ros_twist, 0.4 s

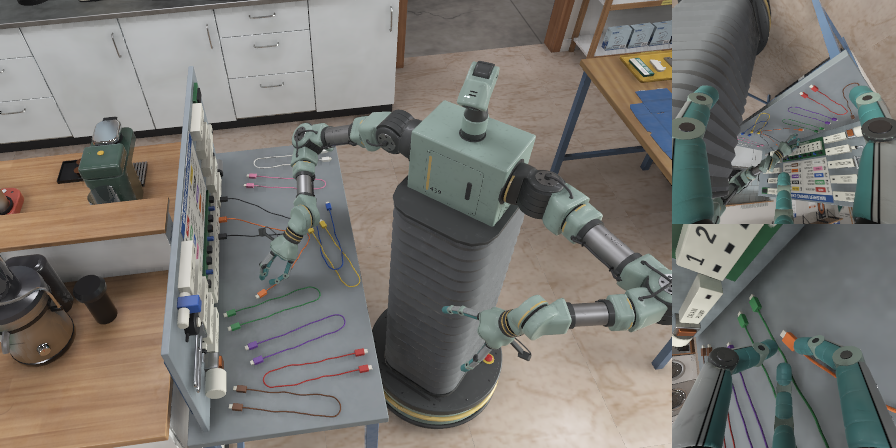R 441 -429 64, 69 -18 -70, -68 17 -71, 23, tips 0 -17 147, 19 10 146, -18 11 147. L 384 230 285, -2 -53 -85, 88 39 -27, 142, tips 0 82 147, 71 -41 147, -71 -41 147. Base. Camera 1120 437 1491, -51 -43 -74, -61 79 -4

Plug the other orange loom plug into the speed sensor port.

right_twist: {linear: {x: 0.002, y: 0.002, z: -0.005}, angular: {x: 0.00, y: 0.00, z: 0.00}}
right_gripper: {position: 0.023}
right_thumb: {thumb_x: 0.000, thumb_y: 0.000, thumb_z: 0.000}
right_index: {index_x: 0.000, index_y: 0.000, index_z: 0.000}
right_middle: {middle_x: 0.000, middle_y: 0.000, middle_z: 0.000}
left_twist: {linear: {x: -0.001, y: 0.000, z: 0.001}, angular: {x: 0.00, y: 0.00, z: 0.00}}
left_gripper: {position: 0.142}
left_thumb: {thumb_x: 0.000, thumb_y: 0.000, thumb_z: 0.000}
left_index: {index_x: 0.000, index_y: 0.000, index_z: 0.000}
left_middle: {middle_x: 0.000, middle_y: 0.000, middle_z: 0.000}
cmd_vel: {linear: {x: 0.000, y: 0.000}, angular: {z: 0.000}}
